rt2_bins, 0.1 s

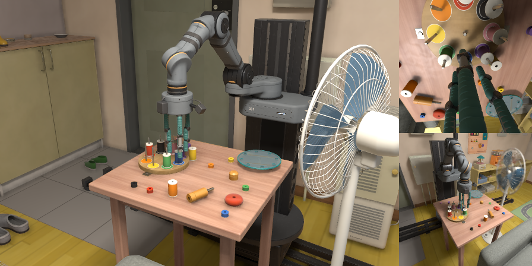R 610 -109 64, 1 0 -100, -75 -66 -1, 48. Base. Camera 1534 492 550, -81 -46 -36, -49 87 0

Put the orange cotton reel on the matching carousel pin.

0 131 129 141 128 127 133 160 128 128 128
